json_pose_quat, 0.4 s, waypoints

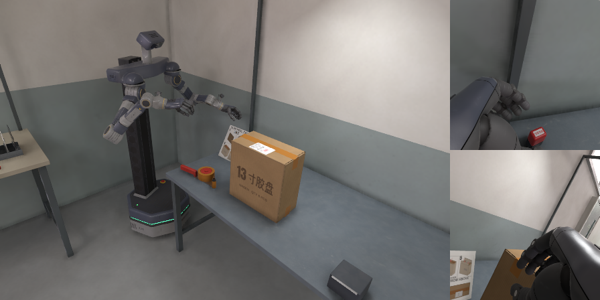R 488 -257 451, 53 41 -74, 74 20 64, 21, tips 16 29 124, 21 65 126, 4 64 125, -12 65 121, -28 67 109. L 569 296 242, 70 -27 -66, -40 -91 -5, 53, tips 15 -13 125, 21 -81 126, 4 -81 125, -13 -81 121, -27 -84 109. Base. Camera 1245 -1545 996, -34 82 -46, 92 40 2
{"right": {"position": [0.488, -0.257, 0.451], "rotation": [0.108, 0.532, 0.766, 0.345], "gripper": 0.021, "thumb": [0.016, 0.029, 0.124], "index": [0.021, 0.065, 0.126], "middle": [0.004, 0.064, 0.125], "ring": [-0.012, 0.065, 0.121], "little": [-0.028, 0.067, 0.109]}, "left": {"position": [0.569, 0.296, 0.242], "rotation": [0.062, 0.890, -0.199, 0.405], "gripper": 0.053, "thumb": [0.015, -0.013, 0.125], "index": [0.021, -0.081, 0.126], "middle": [0.004, -0.081, 0.125], "ring": [-0.013, -0.081, 0.121], "little": [-0.027, -0.084, 0.109]}, "base": [0.000, 0.000, 0.000]}

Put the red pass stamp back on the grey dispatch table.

{"right": {"thumb": [0.015, 0.028, 0.124], "middle": [0.003, 0.065, 0.125]}, "left": {"position": [0.493, 0.277, 0.304], "rotation": [0.063, 0.890, -0.199, 0.404], "thumb": [0.015, -0.012, 0.125], "index": [0.022, -0.081, 0.126]}}
